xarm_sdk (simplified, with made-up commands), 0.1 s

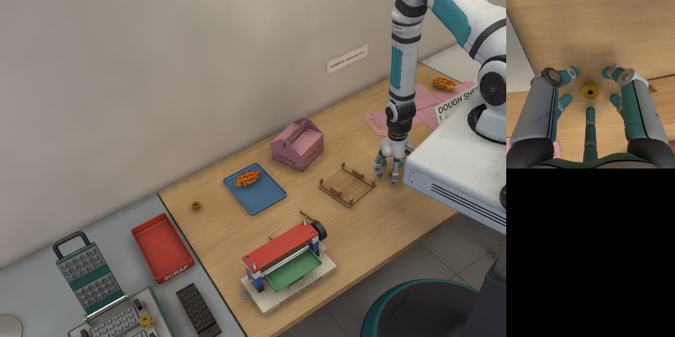R 377 -144 788, 0 0 -100, 95 31 0, 71, tips 0 -43 152, 40 -13 152, 26 35 152, -26 35 152, -40 -13 152. Base. Camera -137 824 1846, 58 -44 -69, -69 -71 -13
arm.set_servo_cartesian([376.7, -144.0, 788.0, -179.9, 0.0, 108.0])
arm.set_gripper_position(380)
arm.move_thumb(0.0, -42.9, 151.8)
arm.move_index(39.8, -13.2, 151.7)
arm.move_middle(25.6, 35.1, 152.2)
arm.move_ring(-25.9, 35.3, 152.4)
arm.move_little(-40.1, -13.0, 151.7)
base.move(0.0, 0.0, 0.0)

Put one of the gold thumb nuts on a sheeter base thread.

arm.set_servo_cartesian([376.1, -144.3, 779.3, -180.0, 0.1, 108.0])
arm.set_gripper_position(338)
arm.move_thumb(0.0, -36.9, 148.8)
arm.move_index(37.3, -12.1, 151.1)
arm.move_middle(23.8, 32.9, 151.6)
arm.move_ring(-24.5, 33.0, 151.6)
arm.move_little(-36.7, -11.7, 150.9)
base.move(-0.1, 0.0, 0.0)
